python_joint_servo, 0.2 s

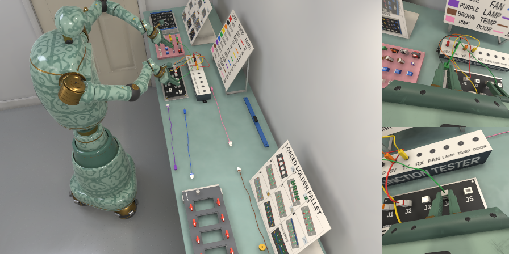R joints 63 -16 -85 55 36 -87 107, 562 135 48, 70 -1 -71, 0 -100 1, 15. L joints 101 70 -111 112 59 -55 79, 559 361 169, 69 2 -72, 1 -100 -2, 11. Torso joints 344. Base. Camera 424 -1547 1448, 8 68 -73, 98 -17 -5
right.servo_j([1.104, -0.283, -1.484, 0.962, 0.636, -1.512, 1.861])
right.gripper.move(0.015)
left.servo_j([1.758, 1.214, -1.938, 1.958, 1.022, -0.966, 1.382])
left.gripper.move(0.011)
torso.move(0.344)
base.move(0.000, 0.000, 0.000)

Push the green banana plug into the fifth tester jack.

right.servo_j([1.106, -0.283, -1.475, 0.955, 0.654, -1.511, 1.844])
right.gripper.move(0.000)
left.servo_j([1.760, 1.214, -1.938, 1.957, 1.025, -0.966, 1.380])
left.gripper.move(0.000)
